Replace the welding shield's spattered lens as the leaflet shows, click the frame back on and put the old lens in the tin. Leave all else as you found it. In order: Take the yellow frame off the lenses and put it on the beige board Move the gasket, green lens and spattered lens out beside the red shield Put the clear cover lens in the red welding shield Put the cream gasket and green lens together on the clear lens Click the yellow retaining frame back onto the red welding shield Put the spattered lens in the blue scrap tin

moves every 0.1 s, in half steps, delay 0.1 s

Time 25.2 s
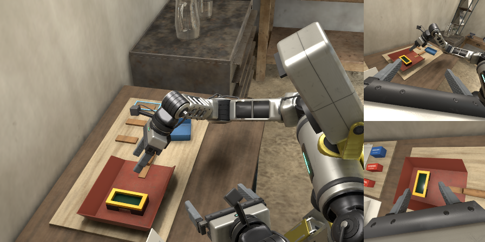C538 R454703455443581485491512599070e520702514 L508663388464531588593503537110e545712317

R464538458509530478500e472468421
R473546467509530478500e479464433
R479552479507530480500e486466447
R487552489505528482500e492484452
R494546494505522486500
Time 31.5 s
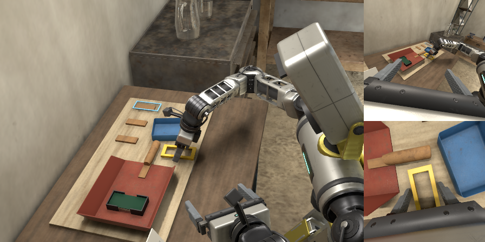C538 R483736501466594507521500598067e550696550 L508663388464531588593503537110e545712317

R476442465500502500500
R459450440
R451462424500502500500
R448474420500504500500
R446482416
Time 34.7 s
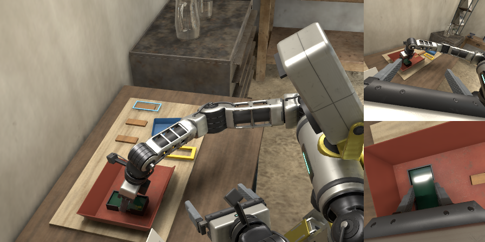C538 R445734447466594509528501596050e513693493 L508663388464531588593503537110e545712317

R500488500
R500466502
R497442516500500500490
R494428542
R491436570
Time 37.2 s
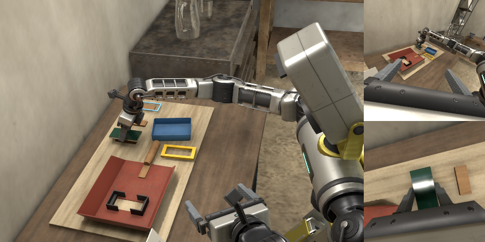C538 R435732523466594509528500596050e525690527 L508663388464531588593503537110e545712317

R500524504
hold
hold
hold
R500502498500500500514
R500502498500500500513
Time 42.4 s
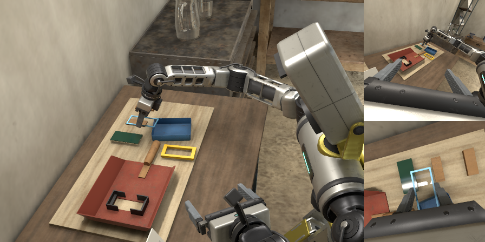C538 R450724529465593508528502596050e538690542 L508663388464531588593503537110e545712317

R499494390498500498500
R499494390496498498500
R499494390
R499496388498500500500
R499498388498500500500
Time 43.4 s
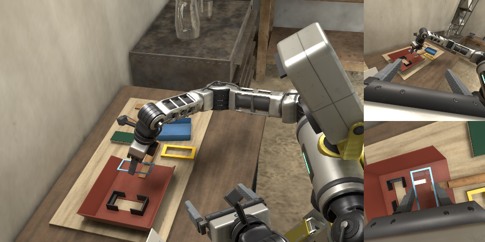C538 R450722469465594504528506596050e518690515 L508663388464531588593503537110e545712317

R500508400498500500500
R499512424
R500516450
R501512474
hold
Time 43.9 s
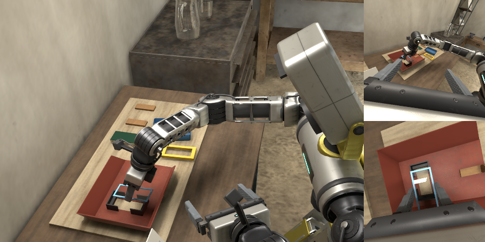C538 R450724446465594504528507596050e513690498 L508663388464531588593503537110e545712317

hold
hold
R482514507494498498500
R468526511492498496500
R472528511494500496500
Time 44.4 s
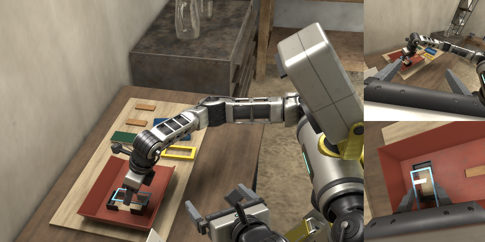C538 R448727446466594501527509596050e513690498 L508663388464531588593503537110e545712317

R484522503
R490512500
R492504502500500502500
R496502502502500506500
R498504502503500512500
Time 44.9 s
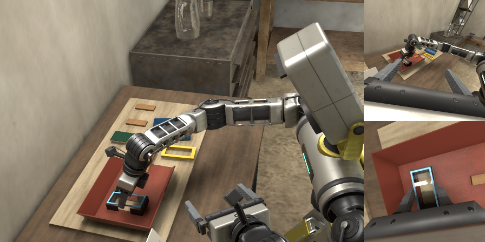C538 R444731446466594499527511596050e513692496 L508663388464531588593503537110e545712317

R500504502
R502502504502500502500
R502502504512500497500
R502506502520500495500
R500512500516500495500
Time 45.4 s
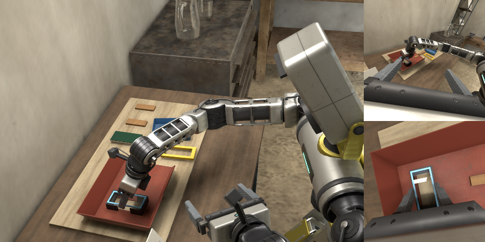C538 R444732447463593505527505596050e513693497 L508663388464531588593503537110e545712317

R500518498
R500516500
R500508500
R500502500
hold
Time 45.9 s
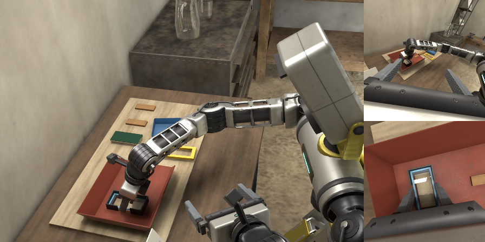C538 R444735447465593510527500596050e513693494 L508663388464531588593503537110e545712317

hold
R500500500500500500515
R500500500500500500512
hold
hold
R500486504
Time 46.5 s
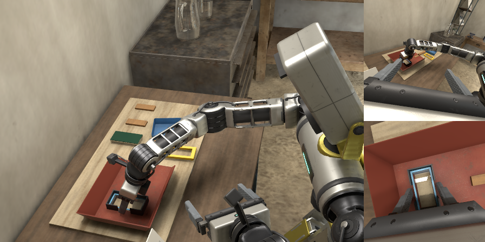C538 R444735447464593510527500596062e513693494 L508663388464531588593503537110e545712317

R499458512
R496444536
R493454572
R492470598
R491478609
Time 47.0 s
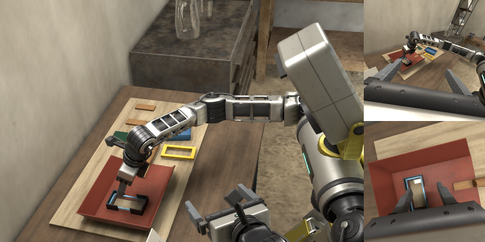C538 R443725458464593510527500596062e514688500 L508663388464531588593503537110e545712317

R489484609
R489490609500500498500
R491494611
R491496611
R491500611
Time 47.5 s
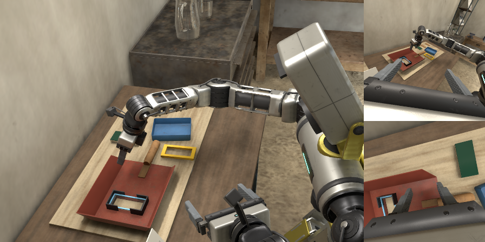C538 R440721488465593510527500596062e519687517 L508663388464531588593503537110e545712317

R489504611
R489508609500502500500
R491512603
R492516584
R495524560
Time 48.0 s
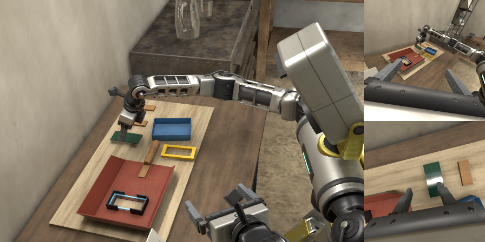C538 R438723517466593510527500596062e525687528 L508663388464531588593503537110e545712317

R498522534
hold
hold
hold
hold
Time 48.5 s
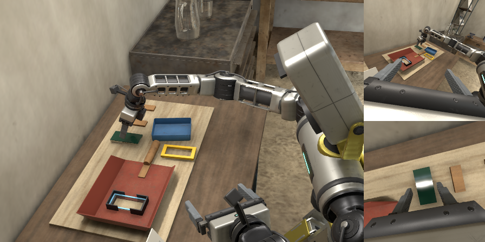C538 R437727523465593510527500596062e526688529 L508663388464531588593503537110e545712317

R492514500
R488526503
R490530502
R494524502
R498520500
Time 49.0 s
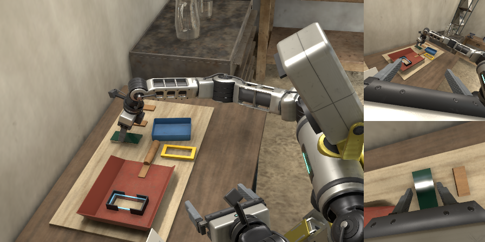C538 R435732524465593510527500596062e525690528 L508663388464531588593503537110e545712317

R500514498
hold
hold
hold
R500500500500500500481
hold
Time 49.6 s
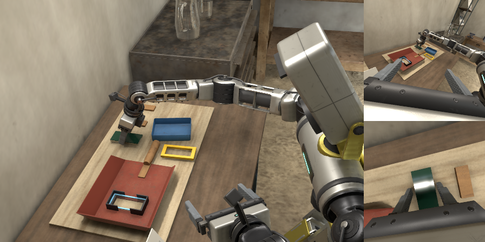C538 R435734523465593510527500596062e525691528 L508663388464531588593503537110e545712317

hold
hold
R502488496
R502468490500500500490
R505452468
R511450437498500500500
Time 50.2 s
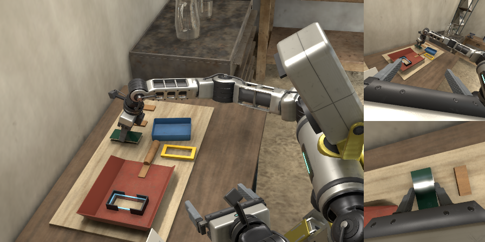C538 R435730522465593510528500596050e525690528 L508663388464531588593503537110e545712317

R516458415
R518468405496500498500
R518476403
R518480401
R518486401498500500500
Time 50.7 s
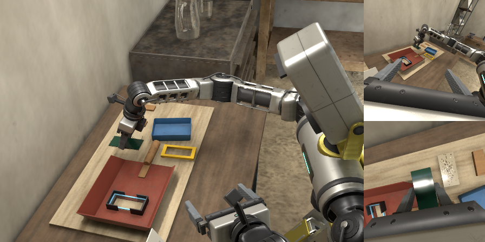C538 R440720498466594508528502596050e523687524 L508663388464531588593503537110e545712317

R520490399496500500500
R520494399496500498500
R520496399
R518500399496500500500
R518502399496498500500
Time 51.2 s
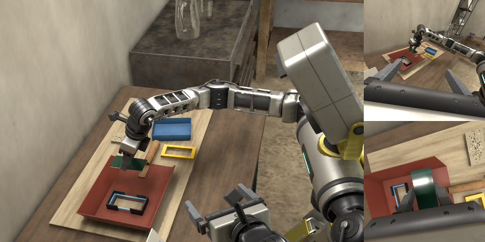C538 R445718471466594506528504596050e517686514 L508663388464531588593503537110e545712317

R518508403
R516512409498500498500
R515518425
R510524450498500500500
R505522472
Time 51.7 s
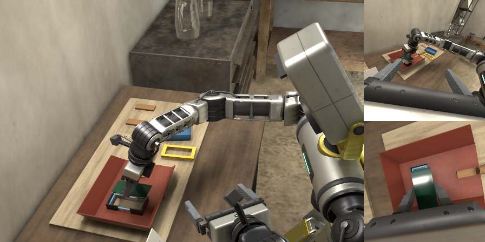C538 R449721447467594504527506596050e513686499 L508663388464531588593503537110e545712317

hold
hold
R500500500
hold
R492508502496500500500
R476520509488500499500
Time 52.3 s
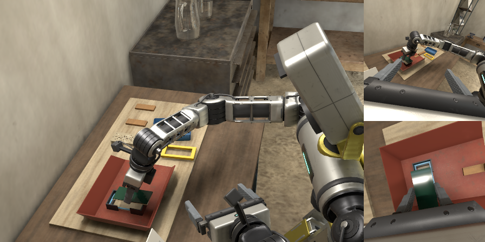C538 R450723445466594503527507596050e513688498 L508663388464531588593503537110e545712317

R471528513486500497500
R478526509
R486516505
R492508502
R494504502502500504500
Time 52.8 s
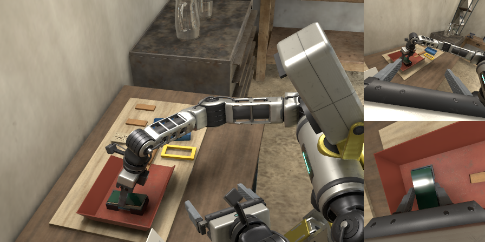C538 R444729447468595496527513595050e513691498 L508663388464531588593503537110e545712317

R498504500505500512500
R500504500503502512500
R502504504
R502504504508500500500
R500506500522498495500
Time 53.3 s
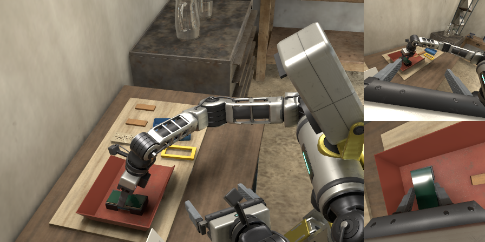C538 R444730447462592498527513595050e514692500 L508663388464531588593503537110e545712317

R500508498524500493500
R500510498
R500508500
R500508500
hold
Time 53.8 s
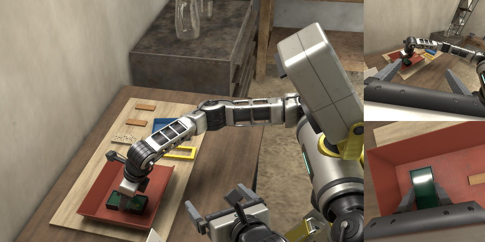C538 R444732447465593510527500596050e513691494 L508663388464531588593503537110e545712317

hold
hold
R500500500500500500518
hold
hold
hold
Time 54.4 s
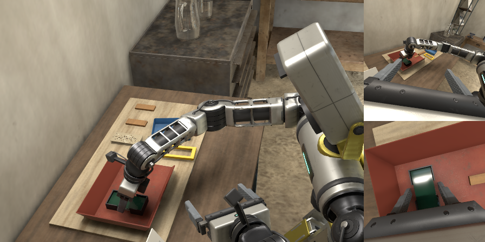C538 R444733447465593510527500596068e513691494 L508663388464531588593503537110e545712317

R502486502
R504460504
R517446521500498500500
R538450548500498498500
R553462572500498496500
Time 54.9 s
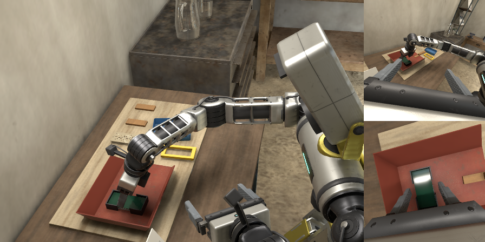C538 R446726449465593509527500596068e513688496 L508663388464531588593503537110e545712317

R560474579500496496500
R562484581498496496500
R564490581498498496500
R564496581500498494500
R564502581
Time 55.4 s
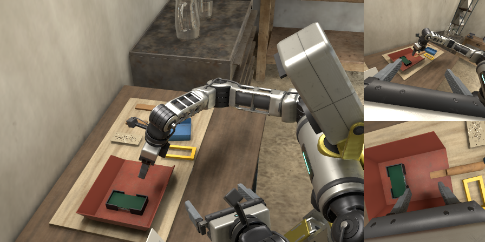C538 R461719470467594507524501597068e521688521 L508663388464531588593503536110e545712317

R564506583500496496500
R564510583500496496500
R562516579500498494500
R557522574500498494500
R547528560
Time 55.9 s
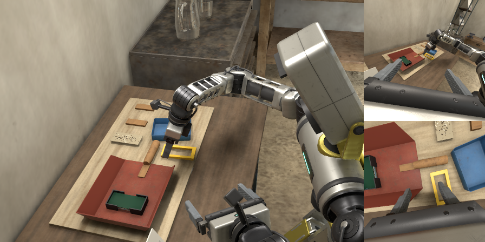C538 R478721492469595506522500598068e538690542 L508663388464531588593503536110e545712317

R530532539500498498500
R515528519500498498500
hold
hold
R500500500
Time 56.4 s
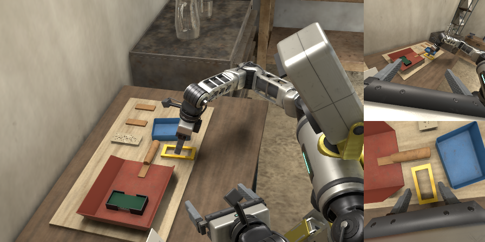C538 R485727501471596506520500598068e549692550 L508663388464531588593503537110e545712317

hold
R496510500
R490526502
R488538503
R492538502
R498530500
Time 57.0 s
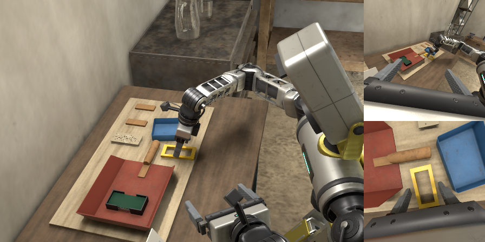C538 R483732501471596506520500598068e548693549 L508663388464531588593503537110e545712317

R500522500
R502514500
hold
hold
R500500500500500498482
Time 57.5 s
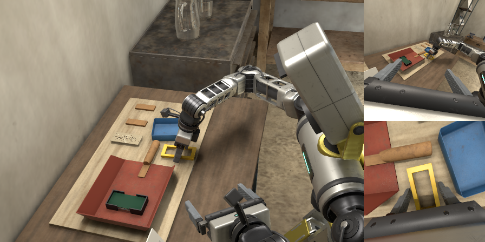C538 R483737501471596506520500598068e549695549 L508663388464531588593503537110e545712317

hold
R498500500500500500500
hold
R500496500
R500474496500500500490
R494452490500502500500
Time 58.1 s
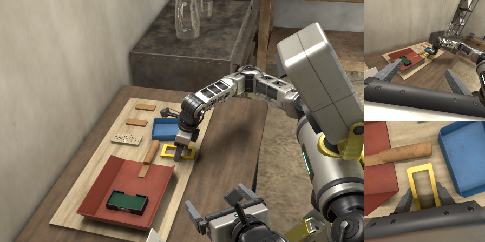C538 R483737501472596506520500598057e549695549 L508663388464531588593503537110e545712317

R481442467
R467440443500502500500
R459448428500504500500
R454462420
R450474416500502500500
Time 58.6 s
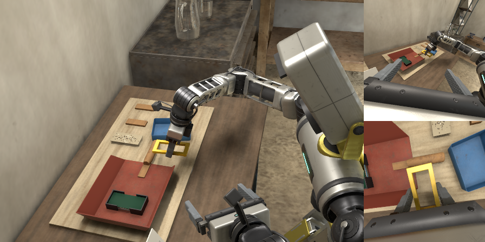C538 R477723490472596506522500597057e536691540 L508663388464531588593503537110e545712317

R448480412500504502500
R448486412
R448492412500502502500
R448500412500502500500
R450508412500504500500
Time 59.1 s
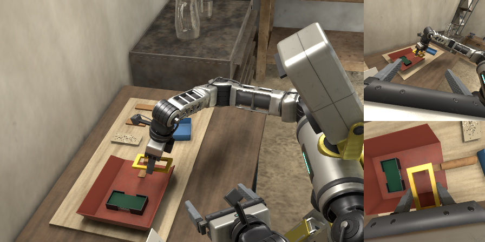C538 R463718467472596507525500597057e519688518 L508663388464531588593503537110e545712317

R452516416
R457524428
R468530449498502502500
R481532471
R491522488
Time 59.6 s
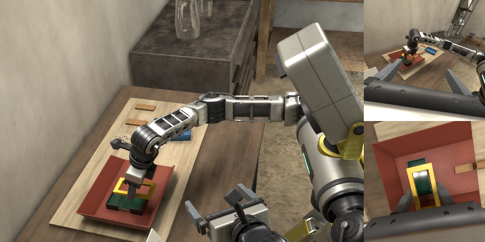C538 R452722447473596508527500596057e513686496 L508663388464531588593503537110e545712317

hold
hold
hold
R480510507502500502500
R464518512
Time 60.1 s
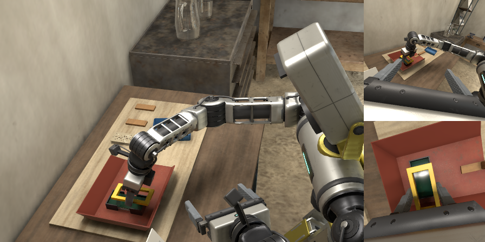C538 R450725445472596508528500596057e513687494 L508663388464531588593503537110e545712317

R468522509
R482520505
R492518502
R498514500
R500514500
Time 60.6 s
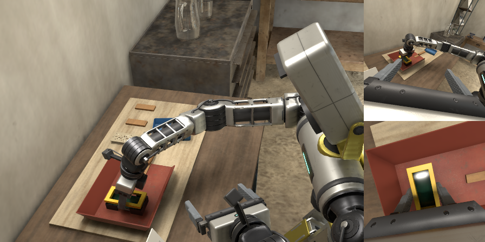C538 R444731447472596509528500596057e512689491 L508663388464531588593503537110e545712317

R500514502
R500512502
R500514500
R498514500
hold
R498506500
R498498500
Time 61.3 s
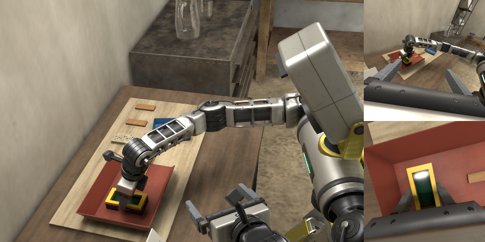C538 R445732447472596508528500596057e512690491 L508663388464531588593503537110e545712317

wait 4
R500496500
hold
hold
R500496502500500500514
R500496502500500500511
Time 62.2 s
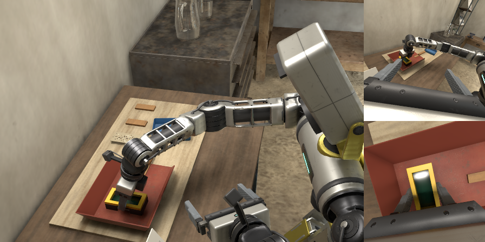C538 R444732447472596508528500596057e512689491 L508663388464531588593503537110e545712317

hold
hold
R500488504
R499464516
R496454542500500502500
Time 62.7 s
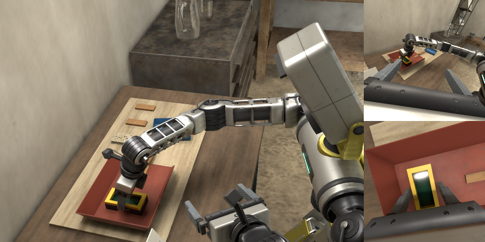C538 R444729448472596508528500596068e512689492 L508663388464531588593503537110e545712317

R493464578
R491478603502500502500
R489486609502500504500
R489492607
R491496609500500502500
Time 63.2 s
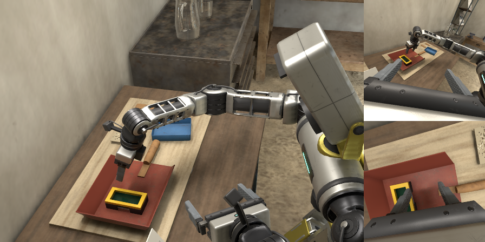C538 R442722471469595509528500596068e515686506 L508663388464531588593503537110e545712317

R491498609500500502500
R489500609500500504500
R489504609
R489506609502500502500
R491510605502500504500
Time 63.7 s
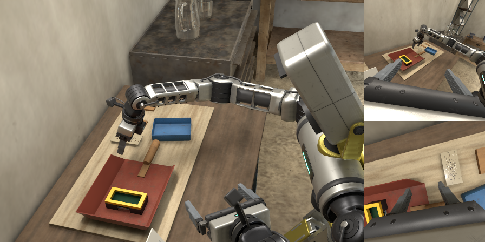C538 R439722501467594509527500596068e522686522 L508663388464531588593503537110e545712317

R490514601
R492520584
R494524556502500502500
R497520530
R499510512
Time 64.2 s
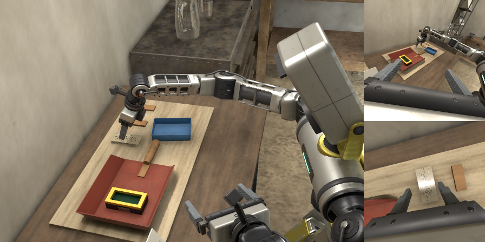C538 R437727522465593510527500596068e526688529 L508663388464531588593503537110e545712317

hold
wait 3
R500502498
hold
hold
hold
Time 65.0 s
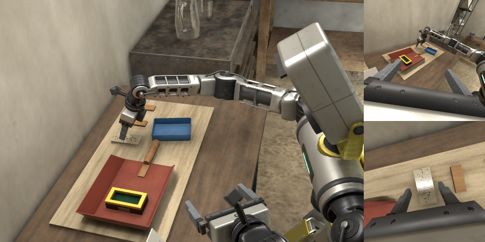C538 R437728523465593511527499596068e526688530 L508663388464531588593503537110e545712317

R494514502498500500500
R488528505
R490532502
R496526500
R500520500
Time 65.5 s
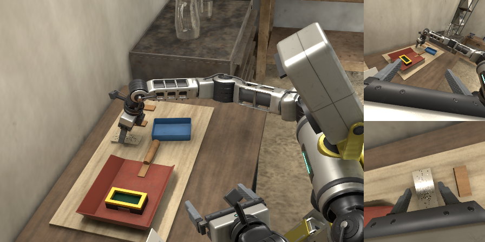C538 R435733523465593510527500596068e526690528 L508663388464531588593503537110e545712317

R500514502
hold
hold
hold
R500500500500500500475
hold
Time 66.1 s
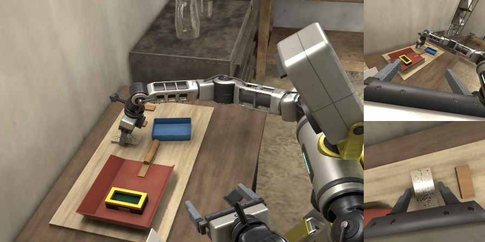C538 R435735524465593510527500596068e526691528 L508663388464531588593503537110e545712317

hold
hold
R500488500
R504468500
R520452503500496500490
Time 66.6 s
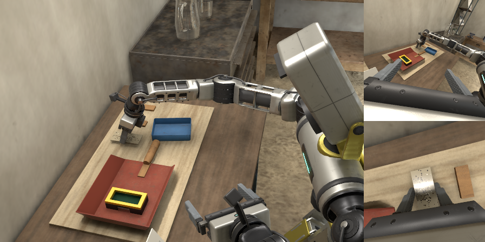C538 R435734524465593510527500596050e526691528 L508663388464531588593503537110e545712317

R550452510500490500500
R575464515498488500500
R587478518498486500500
R593490518500486498500
R595500518500486498500
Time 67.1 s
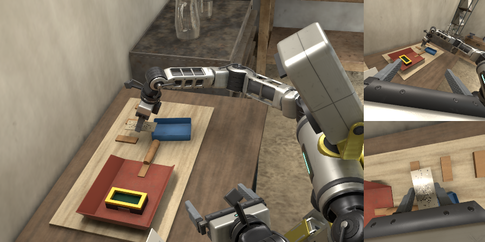C538 R452724527463593506518500598050e538689542 L508663388464531588593503536110e545712317

R591504518500488498500
R585506516498488498500
R573506513498490498500
R554506510500492500500
R534504506500494500500
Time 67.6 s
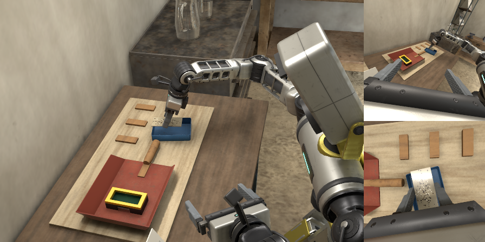C538 R474725531463593502508500600050e559689555 L508663388464531588593503536110e545712317

hold
R504502500
hold
R500500500
R498510500
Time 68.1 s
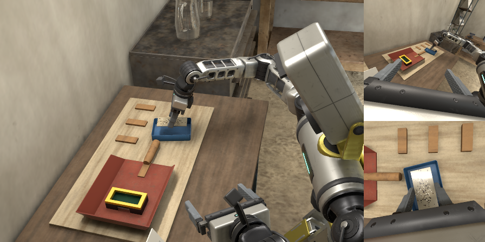C538 R477725532463593502506501600050e563688557 L508663388464531588593503537110e545712317

R494528498502500498500
R494540498
R498540498
R500534500
R500524500
